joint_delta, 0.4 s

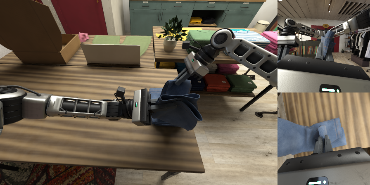R joints 64 46 -61 86 97 -82 -52, 493 -175 994, -2 50 -86, 100 -5 -6, 9. L joints 63 29 -106 102 40 47 9, 318 -99 1068, -12 -91 40, -98 5 -18, 6. Torso joints 471. Base. Head 0 49. Camera 118 0 1342, 66 0 -75, 0 -100 0

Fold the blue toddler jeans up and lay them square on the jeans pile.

R497434488364487500430497 L497498500493503504508499 B500500500 E501500
